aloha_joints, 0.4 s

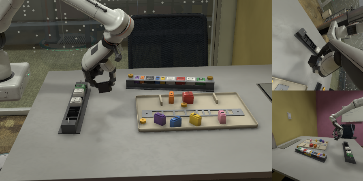R joints 31 39 75 -34 123 105, 547 -230 147, 25 38 -89, -96 18 -20, 22, tips 21 37 176, 22 96 178, 9 64 89, -15 60 79, -31 60 72. Torso joints 451. Base. Camera 558 -1625 741, 8 91 -41, 100 -9 -2
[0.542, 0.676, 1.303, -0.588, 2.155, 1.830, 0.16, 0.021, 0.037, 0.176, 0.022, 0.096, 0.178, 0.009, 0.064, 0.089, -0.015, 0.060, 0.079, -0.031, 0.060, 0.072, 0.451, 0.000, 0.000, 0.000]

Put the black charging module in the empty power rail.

[0.716, 0.602, 1.487, -0.311, 2.102, 2.033, 0.05, 0.023, 0.053, 0.172, 0.024, 0.080, 0.174, 0.009, 0.064, 0.089, -0.015, 0.061, 0.079, -0.031, 0.059, 0.073, 0.451, 0.000, 0.000, 0.000]
